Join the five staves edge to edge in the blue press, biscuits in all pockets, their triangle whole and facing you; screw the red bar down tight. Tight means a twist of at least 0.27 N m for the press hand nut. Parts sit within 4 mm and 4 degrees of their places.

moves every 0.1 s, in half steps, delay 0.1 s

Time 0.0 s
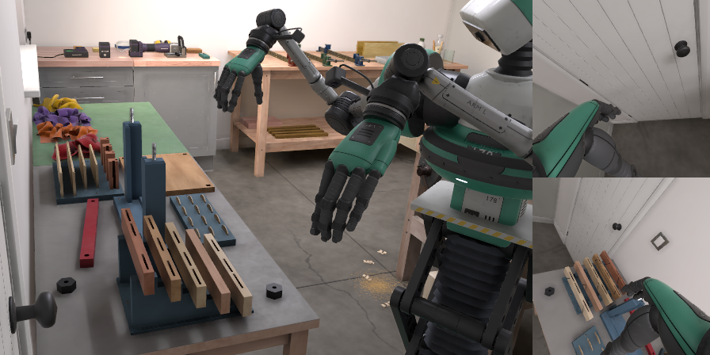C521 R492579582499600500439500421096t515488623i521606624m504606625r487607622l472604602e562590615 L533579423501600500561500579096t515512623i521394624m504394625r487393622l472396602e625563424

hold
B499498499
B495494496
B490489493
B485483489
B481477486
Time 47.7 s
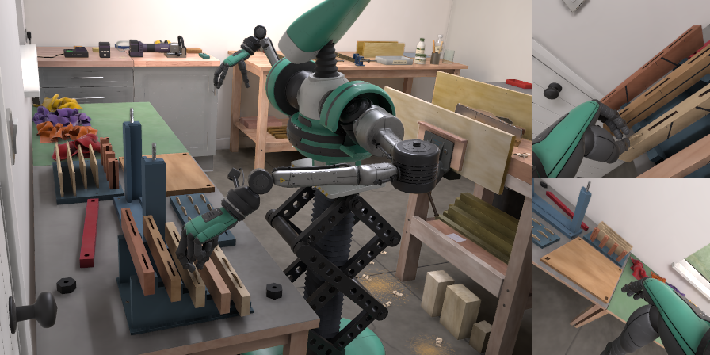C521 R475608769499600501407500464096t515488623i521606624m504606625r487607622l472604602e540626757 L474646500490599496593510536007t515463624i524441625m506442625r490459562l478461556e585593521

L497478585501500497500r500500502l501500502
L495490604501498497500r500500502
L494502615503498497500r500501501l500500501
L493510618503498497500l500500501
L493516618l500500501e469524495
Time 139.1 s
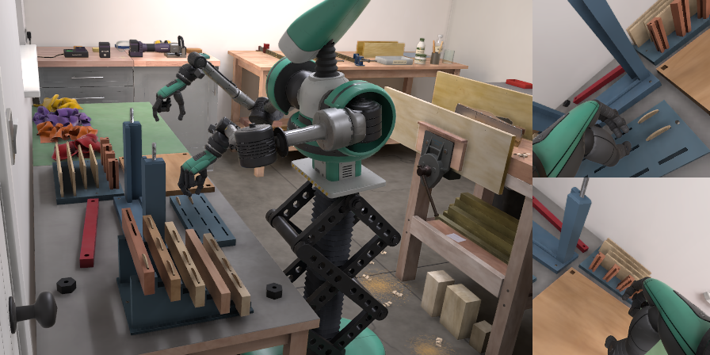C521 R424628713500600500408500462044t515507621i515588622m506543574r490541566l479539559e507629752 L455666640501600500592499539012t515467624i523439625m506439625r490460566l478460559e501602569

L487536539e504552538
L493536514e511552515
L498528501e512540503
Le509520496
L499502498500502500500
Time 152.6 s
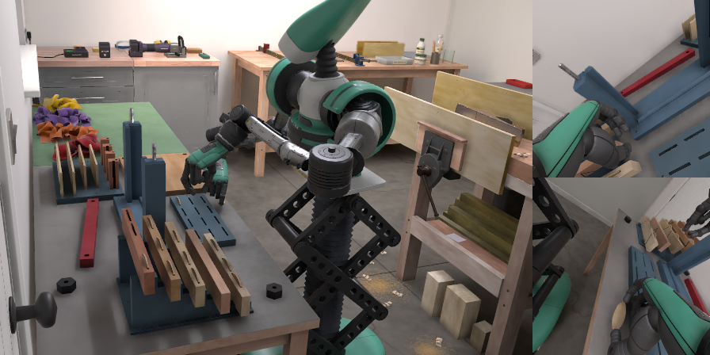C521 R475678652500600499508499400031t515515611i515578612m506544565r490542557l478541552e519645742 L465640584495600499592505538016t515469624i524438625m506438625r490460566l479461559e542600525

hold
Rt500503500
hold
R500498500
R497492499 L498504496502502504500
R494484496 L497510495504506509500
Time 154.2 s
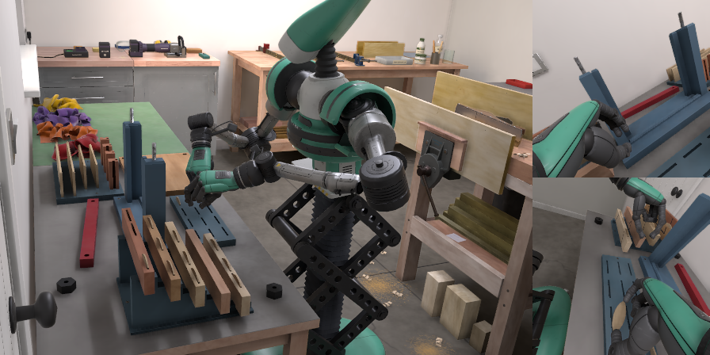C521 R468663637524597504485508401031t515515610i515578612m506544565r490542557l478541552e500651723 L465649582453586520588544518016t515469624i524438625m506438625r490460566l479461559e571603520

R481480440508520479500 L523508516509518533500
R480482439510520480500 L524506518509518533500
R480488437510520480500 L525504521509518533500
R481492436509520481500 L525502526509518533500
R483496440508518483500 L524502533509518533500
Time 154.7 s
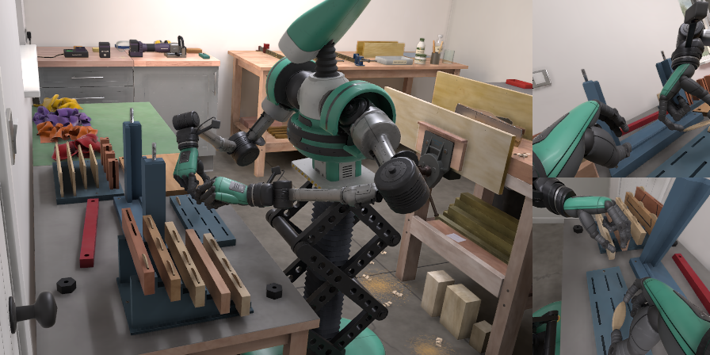C521 R463659620544589506470521407031t515515610i515578612m506544565r490542557l478541552e488650701 L471650588434566536573568509016t515469624i524438625m506438625r490460566l479461559e581605522

R488498446507514486500 L521502541510518531500
R490498459506510489500 L507506543507514525500
R494500472503508492500 L493512541506510517500e468540508
R496500486 L480516533502506510500
R498500496500502500500 L477514522
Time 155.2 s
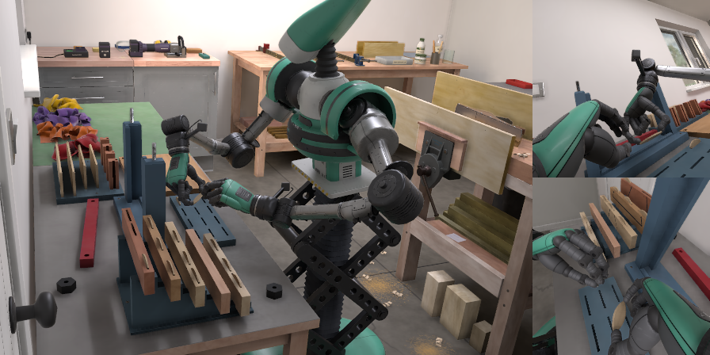C521 R461658610553585506464528411031t515515610i515578612m506544565r490542557l478541552e485648692 L473652597428551547560580506016t515469624i524438625m506438625r490460566l479461559e578612523

R500500500 L484508512
hold
L500500500
hold
hold
L502500510501498506500
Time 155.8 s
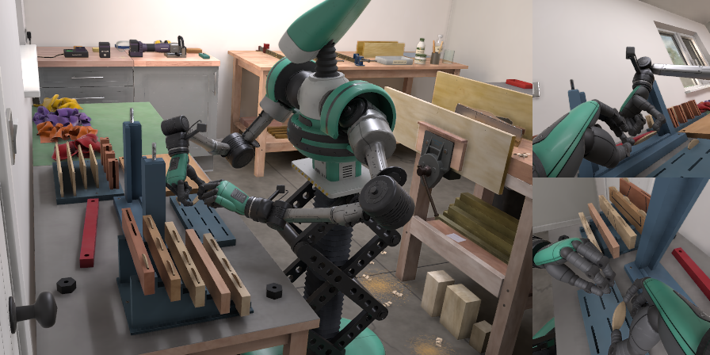C521 R461659610553585506464528411031t515515610i515578612m506544565r490542557l478541552e485648692 L470653599428550547559580506016t515469624i524438625m506438625r490460566l479461559e575616524

L506502522502496510500
L502506532502496514500
L494510536502496514500
L482512533
L473516523
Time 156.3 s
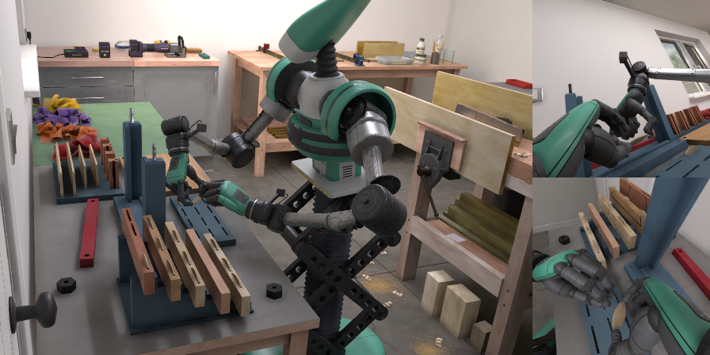C521 R461659610553585506464528411031t515515610i515578612m506544565r490542557l478541552e485648692 L470654605422542546551585509016t515469624i524438625m506438625r490460566l479461559e572622527

L470514516
L474512514
L485508509
hold
hold
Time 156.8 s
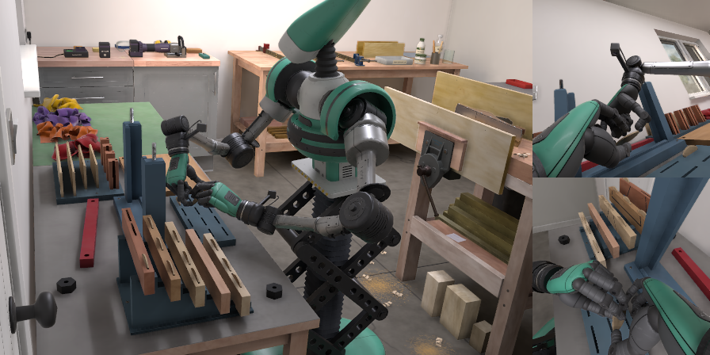C521 R461659610553585506464528411031t515515610i515578612m506544565r490542557l478541552e485648692 L464658609422542546551586509016t515469624i524438625m506438625r490460566l479461559e566629530

Lt500498500i500502500m500503500
Lt500496500i500504500m500505500
Lt500496500i500504500m500505500
Lt500496500i500504500m500506500
L500498500t500496500i500504500m500505500
Lt500496500i500505500m500506499
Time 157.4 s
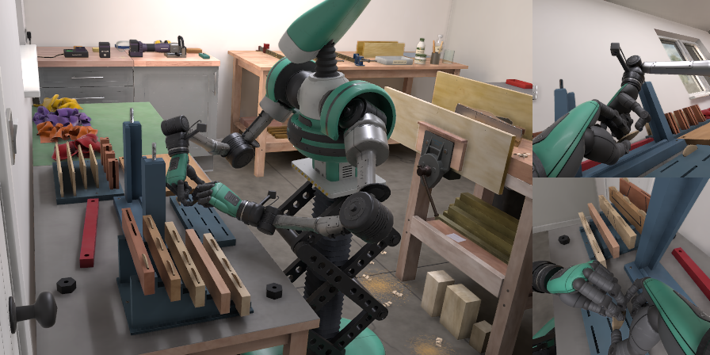C521 R461659610553585506464528411031t515515610i515578612m506544565r490542557l478541552e485648692 L464658609422542546551585509005t515464624i524443625m506445626r490460566l479461559e566629530

Rt500502500i501497499 Lt500496500i500505500m500502499
Lt500501500i500505500m500500499
L500500500t501494498i499502499m500504498
Lt501487495i498504497m499507497r500500497l500500498
Lt502481493i498505497m499509496
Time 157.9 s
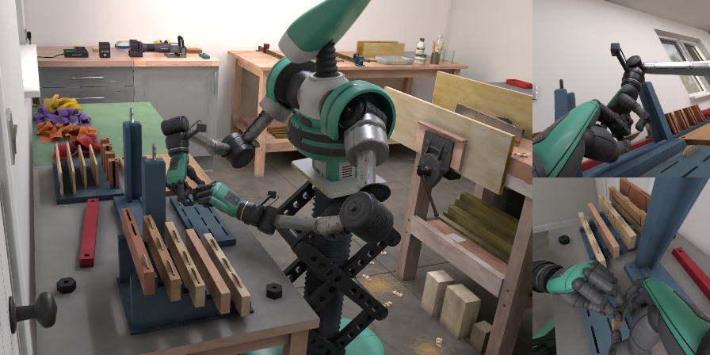C521 R461659610553585505464528411032t514515611i516578611m506544565r490542557l478541552e485648692 L464657609422542546551585509001t515463624i524447625m506447625r490460566l479461559e566629530

Lr500500497l501500497
Rt501503499 Lt502484494i499506497r500500497
Li498507497r500500497l501499498
Lr500500497l500500498
hold
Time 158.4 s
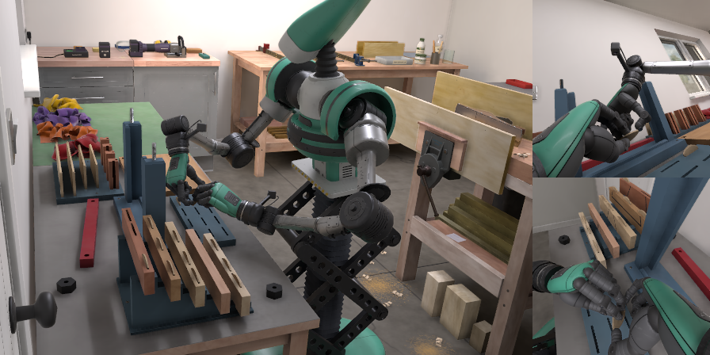C521 R461659610553585506464528411029t515516610i516576611m506544565r490542557l478541552e485648692 L464658609422542546551585509000t515461624i523447625m506447625r491460561l479460555e566629530

Rt500501501i499501501r500500501l500500501 Lr500500497l500500498
Rt500498506i499505506m500499504r500500503l501498502
Rt500493509i499509509m500500506r500499504l501498506
Rt500490509i500509509m500500506r500498507l500499504 Lt501484494r499499499l500499498
Rt498493505i500507505m500500506l500500502
Rt499498502r500499503l500500502
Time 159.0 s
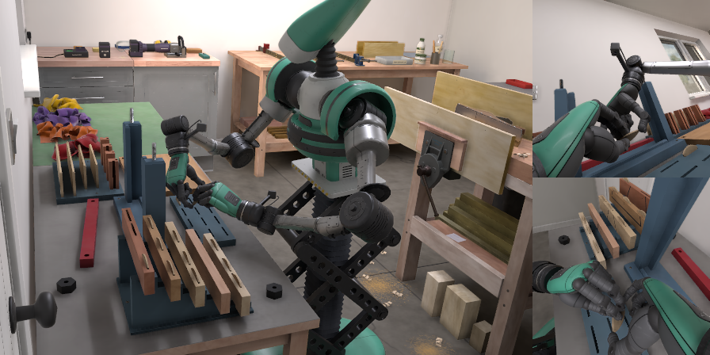C521 R461659610553585506464528411040t515509619i515585620m506544570r490541562l479539557e485648692 L464657609422542546551586509000t515461624i523447625m506448625r490460558l479460552e566629530

Rt500499500i500501500r500500502 Lr500499499l500499499
Rt501499500
R496492500t501499500l500500501
R488480499e478484504 Lr500498499
R479464497e466472503
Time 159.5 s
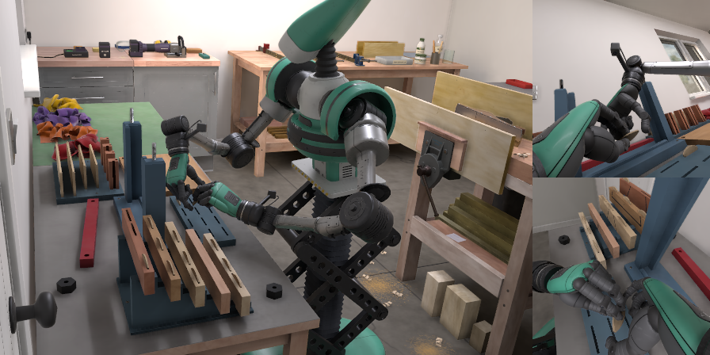C521 R461658610553585506464528411045t515506621i515588622m506544574r490540566l478539559e485648692 L464657609422542546551586509000t515461624i523447625m506448625r490459556l478459551e566629530

R471454498
R465446510501502502500e464466499 L499496494499498498500
R462444528502506504500e463464524 L501490482499498494500
R460448556502512510500e463462559 L500478462499494487500
R462458579504518514500e474468582 L499466441495492480500
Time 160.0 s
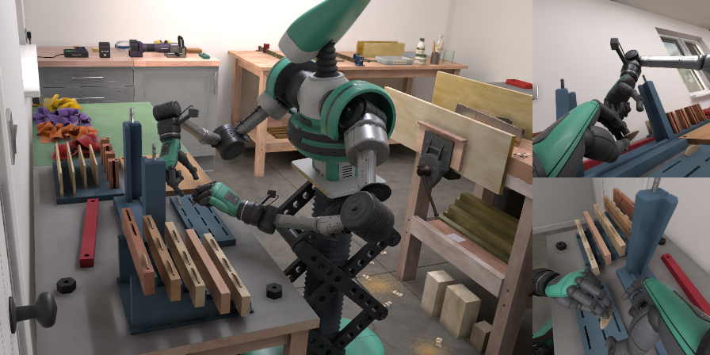C521 R453647612552585505462528412045t515506621i515588622m506544574r490540566l478539559e476640693 L464657607422543545552585509000t515461624i523447625m506448625r490457556l478459551e567627530

R467468595505520515500e493478589 L498456424495488474500
R471472599505520515500 L494452417494488472500
R474476600505520515500 L491450414493486470500
R475482602505522515500 L486454414493486470500
R475484602505522515500 L483454415493486470500t500484494i499506498
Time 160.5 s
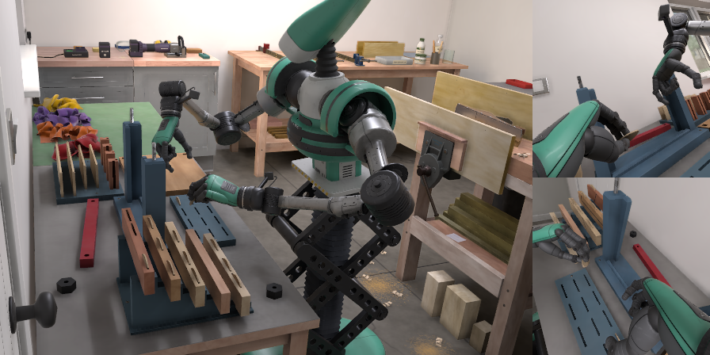C521 R445639634541591500444525421045t515506621i515588622m506544574r490540566l478539559e475634714 L463648589429561535568572511000t515461624i523447625m506448625r490457556l478459551e575611522

R475484604505520515500 L479456417493486470500
R475484604505520515500 L477456416492484468500
R475484602506520517500 L474458415494484468500
R475486602506520517500 L470460417494484468500
R475486602505520515500e546484562 L468462418492484468500
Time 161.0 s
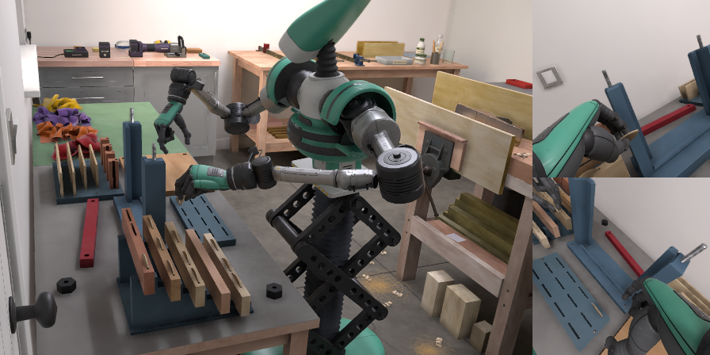C521 R438635660527596497428518433045t515506621i515588622m506544574r490540566l478539559e484631735 L458638567444580523583553517000t515461624i523446625m506448625r490457556l478459551e578597520

R473486603505520515500e550490552 L466466421492484468500
R473488603505522515500e551498543 L464468422492484468500
R473486603505522515500e551502534 L461470421492486468500e446484497
R475488602505520515500e548510522 L459474422490486469500e436484499
R474486600505518515500e541514512 L454478420490484469500
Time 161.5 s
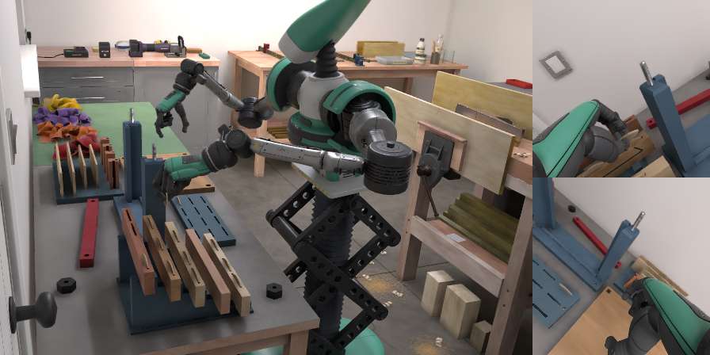C521 R431632685513599497415509448045t515506621i515588622m506544574r490540566l478539559e496629748 L450630546466593511592531525000t515461624i523446625m506448625r490457556l478459551e569593519

R475490593504518514500 L450488422489484467500
R478492576503516512500 L451500428490484469500
R483492554503512507500 L455514435490486474500
R490496531 L467528452492488482500
R497498512503502501500 L480536472496494491500
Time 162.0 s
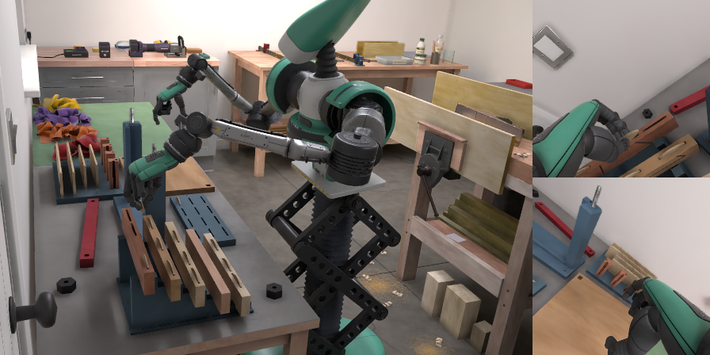C521 R425629706501600499408501461045t515506621i515588622m506544574r490540566l478539559e504632749 L439628527491600500593509535000t515461624i523446625m506448625r490457556l478459551e550591521

L493532490
hold
L500504500498500501500
hold
hold
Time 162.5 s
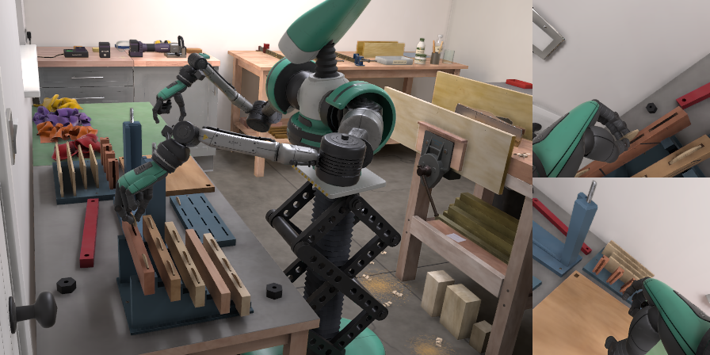C521 R425629708501600500408501462045t515506621i515588622m506544574r490540566l478539559e505632750 L436634523495600498592506538000t515461624i523446625m506448625r490457556l478459551e546592522

L504506498499506503500t499485494
L505512497495512504500
L505514497
L499512498
L497510499
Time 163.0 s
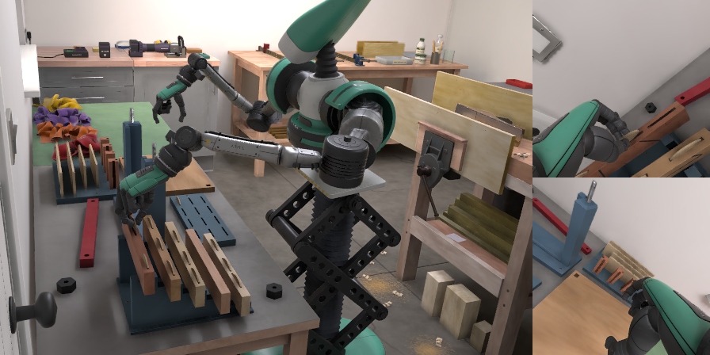C521 R425629708501600500408501461045t515506621i515588622m506544574r490540566l478539559e505632750 L437636523493600496594508533000t514461624i523446625m506448625r490457556l478459551e548593522

L498510501
L500510500
L502508499
L502506499
hold
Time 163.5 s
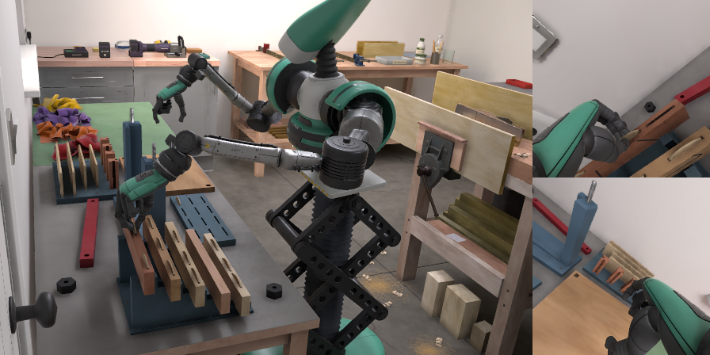C521 R425629708501600500408501461045t515506621i515588622m506544574r490540566l478539559e505632750 L437638523493600496594508533000t514461624i523446625m506447625r490457556l478459551e548594522

L500504500
hold
hold
hold
L500502500t500488496i499505498m500507497
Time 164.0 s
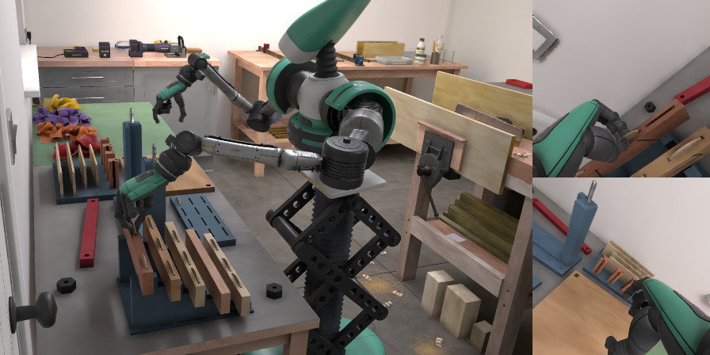C521 R425629708501600500408501461045t515506621i515588622m506544574r490540566l478539559e505632750 L436638523493600496594508533000t514461624i523446625m506447625r490457556l478459551e548594522

L501500502t500496499i500502499m500503499
L501498502t500501500i500499500m500499500
L501496502t500501500i500499500
L500486500t500501500i500498500m500498500
L501476502t501497500i500501500m500502499r500503510l501502509
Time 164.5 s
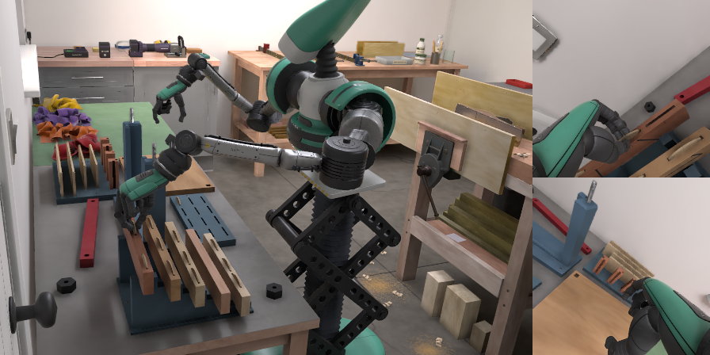C521 R425629708501600500408501461045t515506621i515588622m506544574r490540566l478539559e505632750 L437638523493600496594508533003t515463624i523445625m506446626r490457556l478459551e548594522

L501478502t501489497i500505498m500506497r500502508l501502507
Lt502483494i499509497m499509496r500501503l500501503
L500506500t502483493i498508497m499509496r500500497l500500498e500494500
L499514498r500500497
L502514499r500500497l501499498
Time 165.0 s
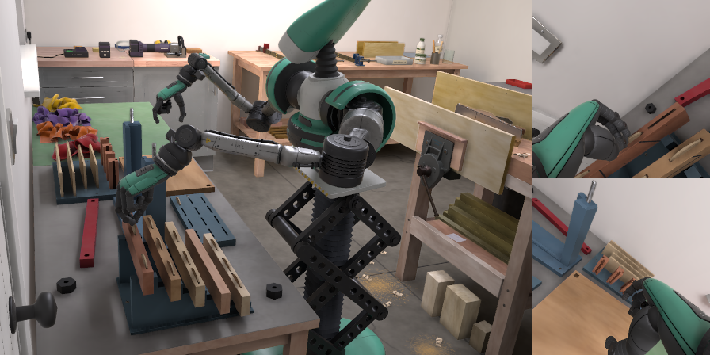C521 R425628708501600500408501461045t515506621i515588622m506544574r490540566l478539559e505632750 L437635523493600496594508533000t515456622i523448624m505450624r490460561l479461556e548592522

L502510499i499507497l501499498
Lr500499497l500499498
Ll500500498
L500500500
L502498499t502490495i499505498m500505497
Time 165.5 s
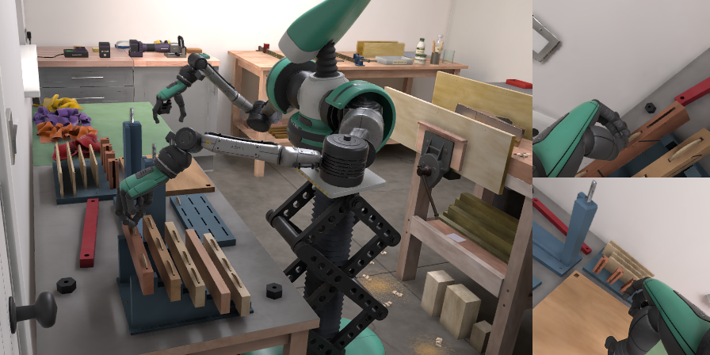C521 R425629708501600500408501461045t515506621i515588622m506544574r490540566l478539559e505632750 L436636523493600496594508533000t515455622i523448624m505450624r490459557l479460552e548592522

Lt501499499i500499500m501498499r500501502l500500503
L505490502t500509502i500493501m501492501r500501506l500501504
L509480509t500511502i501492501m501490501l500501507
L521476530501498502500i500494501
L537484556503496501500r500500502l501501502
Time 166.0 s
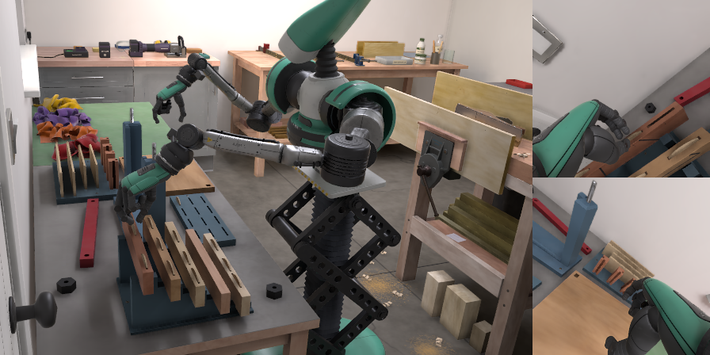C521 R425629708501600500408501461045t515506621i515588622m506544574r490540566l478539559e505632750 L438634524493600496594508533008t515464624i524441625m507441625r490460563l478461558e548592522

L554494579504496500500r500500502l500500501
L561500593504496500500
L563506603506496499500r500500502
L560512607
L557518608505496497500e504498498
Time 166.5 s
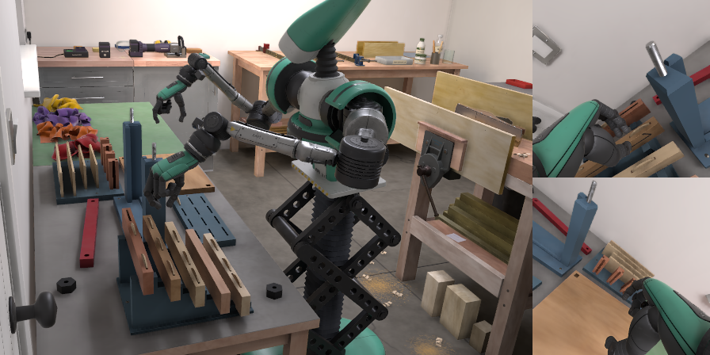C521 R425629708501600500408501461045t515506621i515588622m506544574r490540566l478539559e505632750 L451633545492600499593508537012t516467624i523440626m507439625r491460565l478461560e556592520

L550524609505496497500
L541530611505496496500
L528536613505498496500
L513544613506500495500
L498550611506500495500
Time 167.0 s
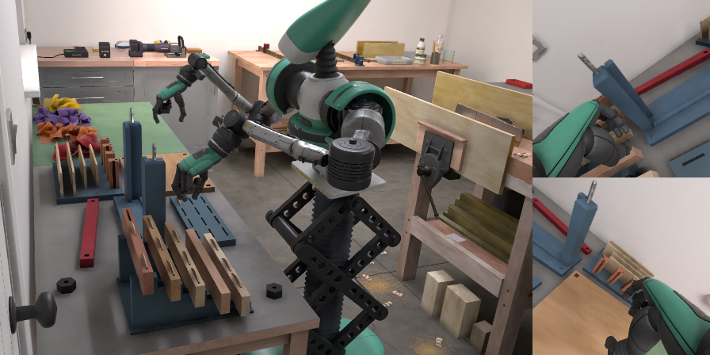C521 R425628708501600500408501462045t515506621i515588622m506544574r490540566l478539559e504632750 L462640573493600503592505539012t516467624i523440626m507439625r491460566l478461560e551594521

L485552611504500494500e403526543
L477552608503500497500e403526552
L471548608503500497500e405528562
L471548608e410534568
L466542608504502498500e417532574
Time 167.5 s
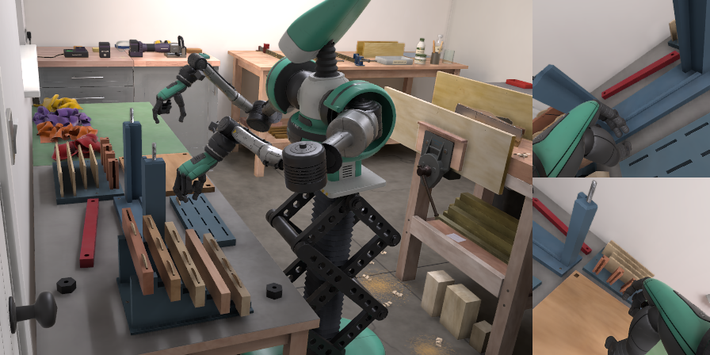C521 R425629708501600500408501461045t515506621i515588622m506544574r490540566l478539559e505632750 L457653600497600506592500540012t516467624i523440626m507439625r491460566l478461560e529601532

L466544608e426532578
L465540609503502501500e433530584
L465538611503500503500e440530589
L467538610505500502500e448528592
L466536608e458526594
